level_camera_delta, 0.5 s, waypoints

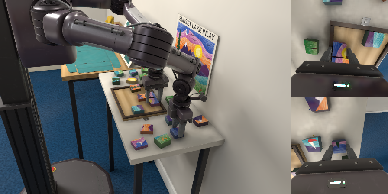R 154 618 750, 0 100 0, 34 0 -94, 43. L 63 610 959, 0 100 0, -93 0 -36, 51. Base. Camera 1445, 2 53 85, 100 -4 0

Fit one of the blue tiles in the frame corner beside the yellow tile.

R495451512500487500490 L500470519500490500509 B500500500
